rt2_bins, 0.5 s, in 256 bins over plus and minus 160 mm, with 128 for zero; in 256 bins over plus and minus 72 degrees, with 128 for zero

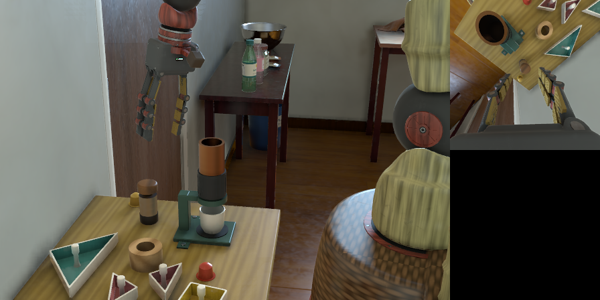R 558 -103 226, 15 8 -98, 48 87 15, 65. Camera 24 895 646, 34 -86 -39, -93 -37 0

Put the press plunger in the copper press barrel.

0 143 127 79 113 118 201 129
